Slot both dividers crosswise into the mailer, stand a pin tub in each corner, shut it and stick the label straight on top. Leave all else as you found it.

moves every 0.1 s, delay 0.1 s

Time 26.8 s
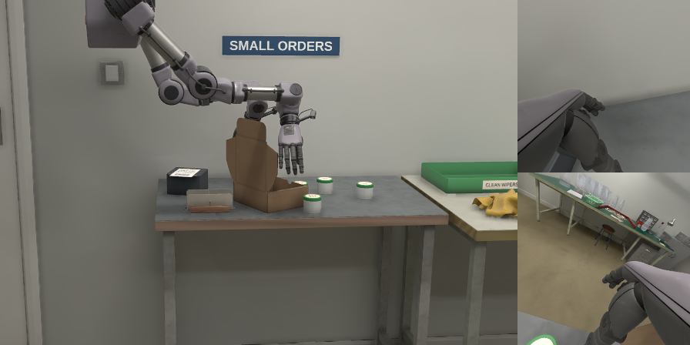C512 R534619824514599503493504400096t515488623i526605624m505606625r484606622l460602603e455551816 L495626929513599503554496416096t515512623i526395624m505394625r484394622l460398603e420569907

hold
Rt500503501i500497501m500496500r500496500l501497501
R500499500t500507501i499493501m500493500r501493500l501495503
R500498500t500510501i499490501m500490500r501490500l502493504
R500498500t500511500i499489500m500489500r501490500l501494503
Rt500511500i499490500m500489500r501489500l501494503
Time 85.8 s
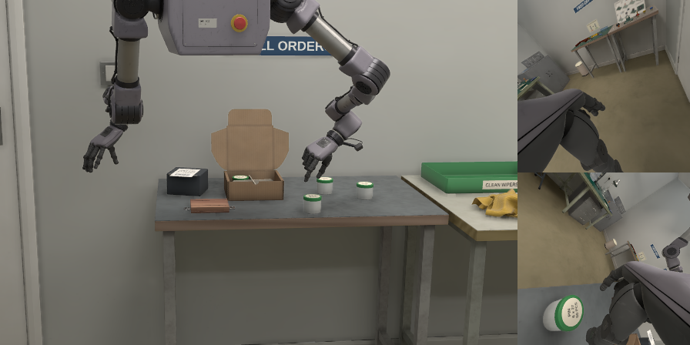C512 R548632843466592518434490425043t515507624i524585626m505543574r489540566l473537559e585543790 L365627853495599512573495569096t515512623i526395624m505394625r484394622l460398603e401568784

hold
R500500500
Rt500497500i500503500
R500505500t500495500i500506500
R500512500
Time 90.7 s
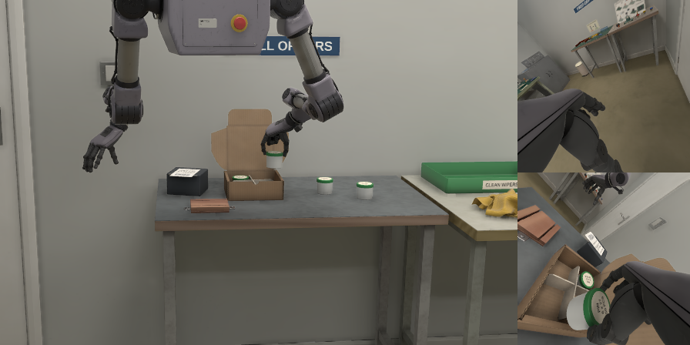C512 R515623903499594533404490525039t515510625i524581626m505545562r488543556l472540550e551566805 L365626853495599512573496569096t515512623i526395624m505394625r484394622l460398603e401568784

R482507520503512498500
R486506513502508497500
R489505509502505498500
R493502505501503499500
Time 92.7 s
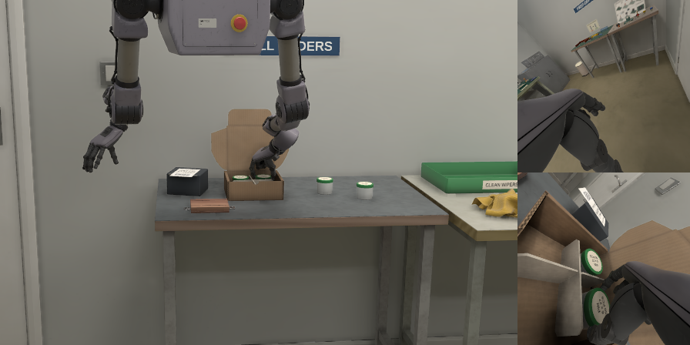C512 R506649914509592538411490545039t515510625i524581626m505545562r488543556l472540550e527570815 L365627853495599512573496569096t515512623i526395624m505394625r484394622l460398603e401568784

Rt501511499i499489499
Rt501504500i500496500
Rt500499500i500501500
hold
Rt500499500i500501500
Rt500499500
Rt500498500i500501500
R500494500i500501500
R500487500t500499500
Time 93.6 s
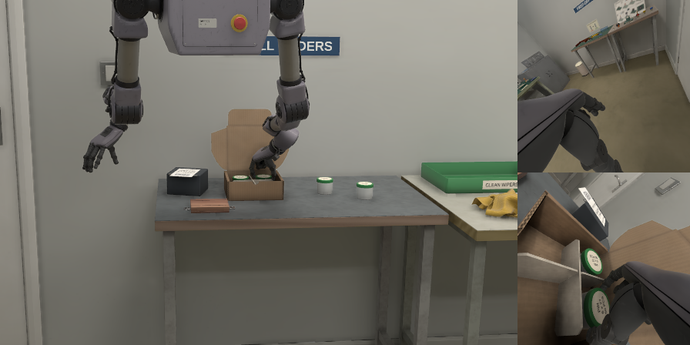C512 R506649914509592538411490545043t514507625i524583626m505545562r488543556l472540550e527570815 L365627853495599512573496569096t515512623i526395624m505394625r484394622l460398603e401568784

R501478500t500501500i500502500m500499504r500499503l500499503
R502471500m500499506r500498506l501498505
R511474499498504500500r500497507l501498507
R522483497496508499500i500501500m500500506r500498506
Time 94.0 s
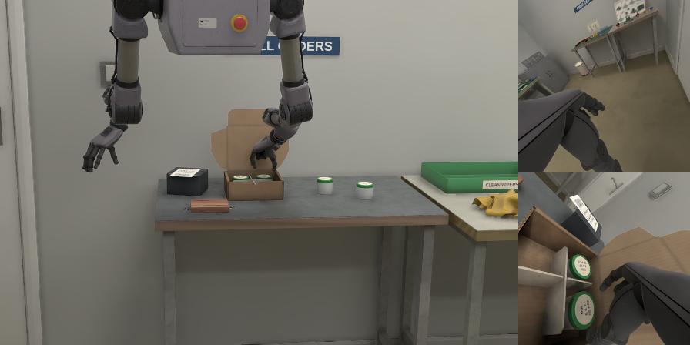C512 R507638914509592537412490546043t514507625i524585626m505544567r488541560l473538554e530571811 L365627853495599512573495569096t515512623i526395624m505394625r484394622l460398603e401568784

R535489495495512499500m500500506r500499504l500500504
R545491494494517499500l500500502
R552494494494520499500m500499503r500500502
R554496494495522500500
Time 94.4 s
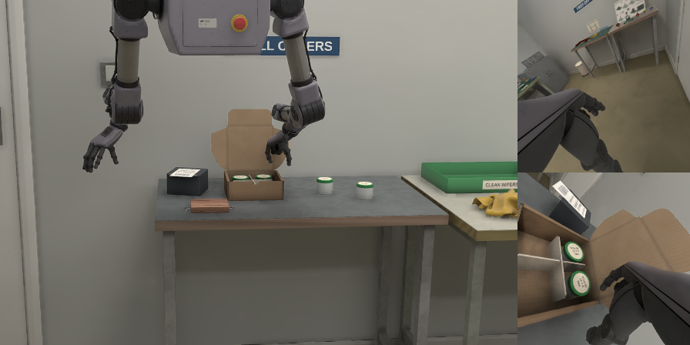C512 R524633911518595526423496564043t514507625i524585626m505544573r489540565l473538559e539570807 L365627853495599512573495569096t515512623i526395624m505394625r484394622l460398603e401568784

R555497495496523501500
R552498496496522501500
R549499498497521502500
R542500501498518503500
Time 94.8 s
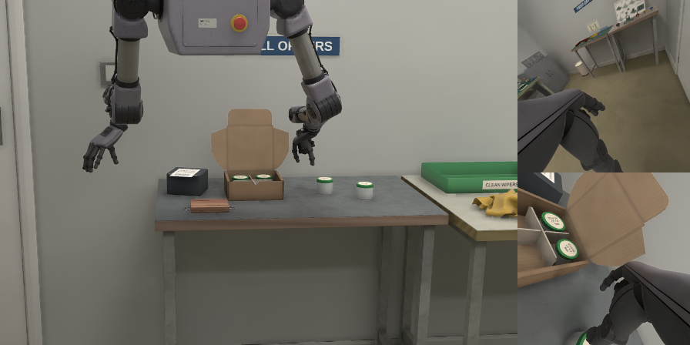C512 R548632908523597513449500586042t514507625i524585626m505543574r489540566l473538559e552566804 L365627853495599512573495569096t515512623i526395624m505394625r484394622l460398603e401568784

R535501503499515503500
R528500505499511502500
R520499504499508501500
R515499503500506501500
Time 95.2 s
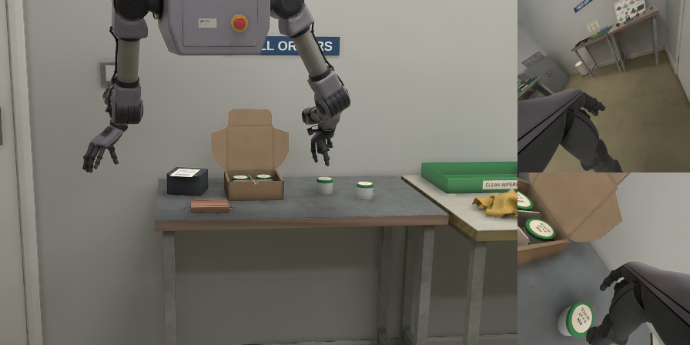C512 R563632910520598507467500595042t514507625i524585626m505543574r489540566l473538559e558562806 L365627853495599512573495569096t515512623i526395624m505394625r484394622l460398603e401568784

R508500502
hold
hold
hold
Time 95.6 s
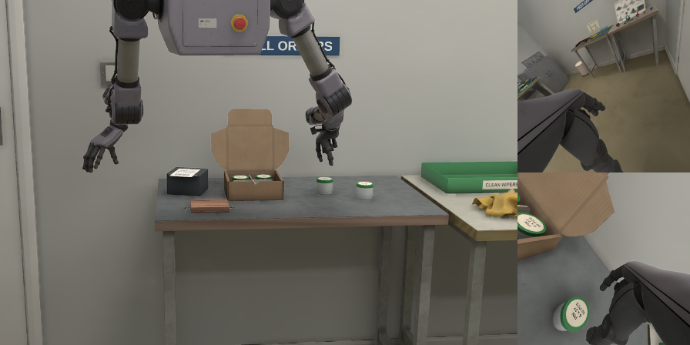C512 R566632910520598506471500596042t514507625i524585626m505543574r489540566l473538559e559561807 L365627853495599512573496569096t515512623i526395624m505394625r484394622l460398603e401568784

R499505500t500497500i500503500
R499512499t501494500i501506500
R500521499
R501527500
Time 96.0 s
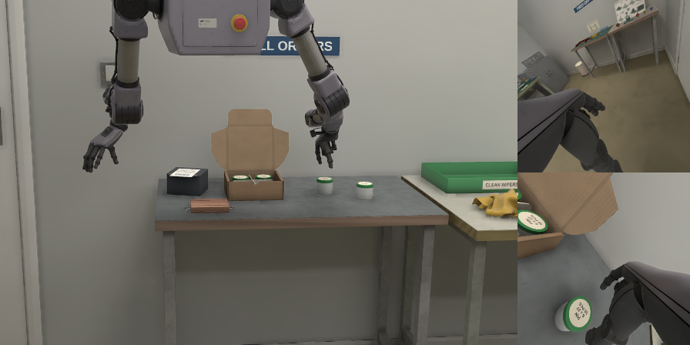C512 R565636910520598506471500596048t515504625i524589626m505543574r489540566l473538559e558562808 L365627853495599512573496569096t515512623i526395624m505394625r484394622l460398603e401568784

R499526500
R499524500
R500520499
R500513500
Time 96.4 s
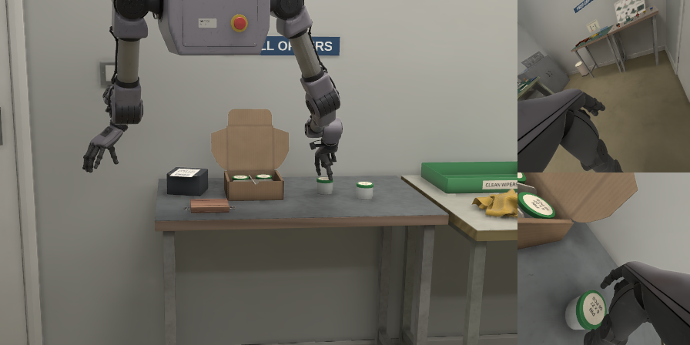C512 R565647910520598506471500596051t515501625i525591626m505543574r489540566l473538559e551564813 L365627853495599512573496569096t515512623i526395624m505394625r484394622l460398603e401568784

R500507500
hold
hold
hold
hold
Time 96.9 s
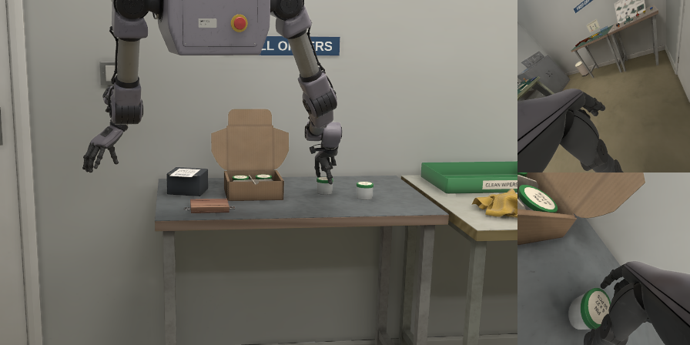C512 R565650910520598506471500596051t515502625i525591626m505543574r489540566l473538559e549564815 L365627853495599512573495569096t515512623i526395624m505394625r484394622l460398603e401568784

Rt500501500i500499500
Rt500504500i500496500
hold
Rt500504500i500496500
Rt500504500i500496500
Ri500496500
Rt500503500i500496500
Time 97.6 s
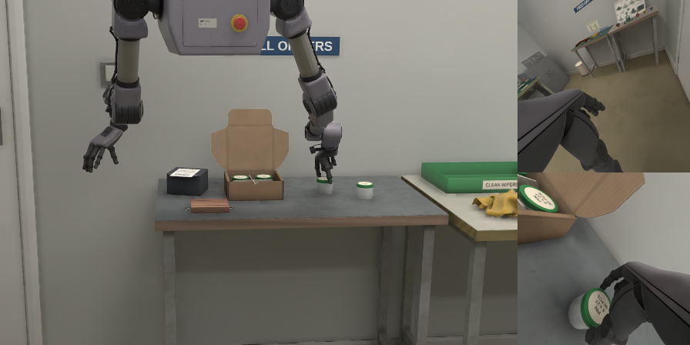C512 R565650910520598506471500596043t515507625i524586626m505543574r489540566l473538559e549564815 L365627853495599512573496569096t515512623i526395624m505394625r484394622l460398603e401568784

Rt500503500i500495500
Ri500495500
Rt500499500i500499500
Rt500504500i500495500m500500499r500500499
Rt500511500i499490499m500500497r500500497l500500498
Rt500515499i499486498
Rm500500497r500500497l500500497
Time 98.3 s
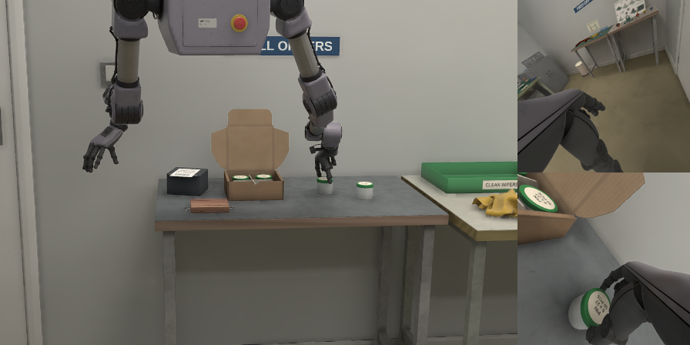C512 R565650910520598506471500596039t515509625i524581626m505543572r489540564l473538558e549564815 L365627853495599512573496569096t515512623i526395624m505394625r484394622l460398603e401568784

R500499500t502515499i499486498m500500497r500500497
R500494500m500500497l500500498
R500487501m500500497r500500497l500500498
R498480500500499499500m500500497r500500497l500500498
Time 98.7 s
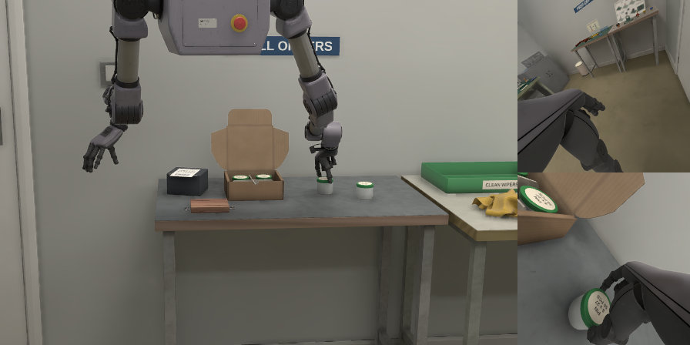C512 R565649910520598506471500596038t514509625i524580626m505543569r489540561l473538556e550564814 L365627853495599512573496569096t515512623i526395624m505394625r484394622l460398603e401568784

R493474498500497498500
R482474495500493496500m500500497r500501497l500501498
R470474494501489494500
R459475492503486493500
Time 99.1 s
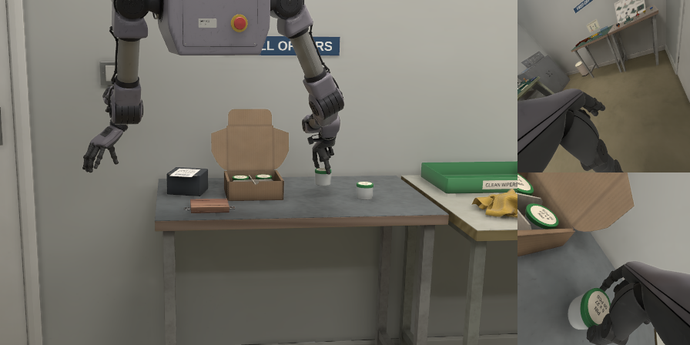C512 R562639909523597507466501594038t515509625i524580626m505543566r489540558l473538554e554564807 L365627853495599512573495569096t515512623i526395624m505394625r484394622l460398603e401568784

R453474490503485493500m500501498r500501499l500501498
R451477489502486496500
R451480489502487498500
R449485488501487500500m500501499r500501499l500501499
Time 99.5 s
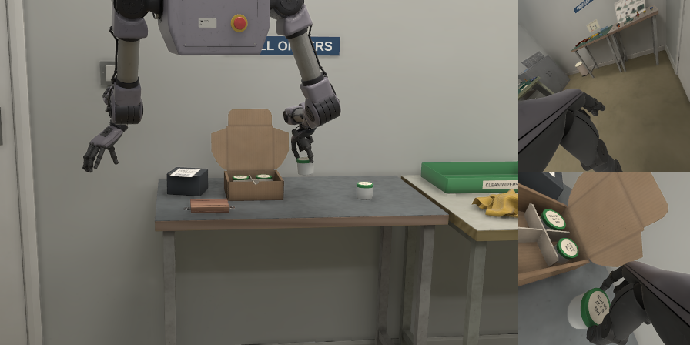C512 R542628905530594517447502585038t515509625i524580626m505544563r488542556l472539551e549568798 L365627853495599512573496569096t515512623i526395624m505394625r484394622l460398603e401568784

R447490487499488502500
R448495487498490504500
R447499487497490505500
R448503486496490505500
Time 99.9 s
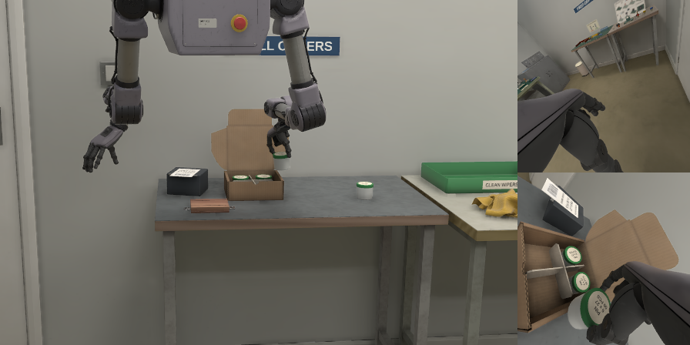C512 R519624899525594522433500574039t515509625i524580626m505545562r488543555l472540550e537573793 L365627853495599512573496569096t515512623i526395624m505394625r484394622l460398603e401568784

R450504486496491505500
R453504487496492504500
R461504488496494503500
R473503491497496502500
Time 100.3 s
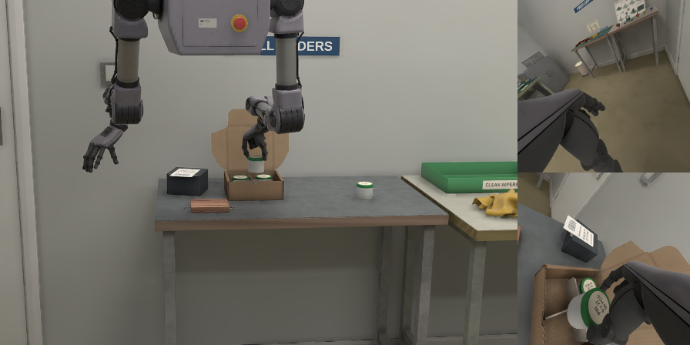C512 R497626893516597519423500564039t515509625i524580626m505545562r488543555l472540550e520575791 L365627853495599512573496569096t515512623i526395624m505394625r484394622l460398603e401568784

R484501495498497502500
R493500498
R498499500
hold
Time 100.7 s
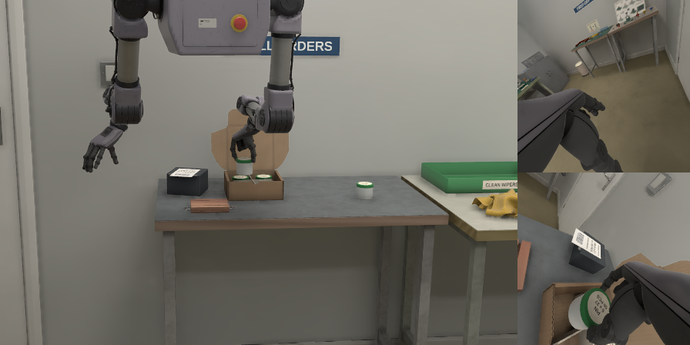C512 R488627890513598517420500560039t515509625i524580626m505545562r488543555l472540550e514575790 L365627853495599512573496569096t515512623i526395624m505394625r484394622l460398603e401568784

hold
R500505501
R500512501
R500520501
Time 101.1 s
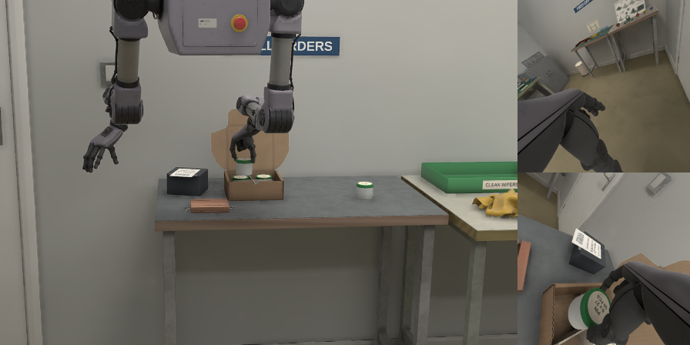C512 R488628890512598517420500560039t515509625i524580626m505545562r488543555l472540550e514575790 L365627853495599512573496569096t515512623i526395624m505394625r484394622l460398603e401568784

R500527501
R500529500
R500528500
R500524500
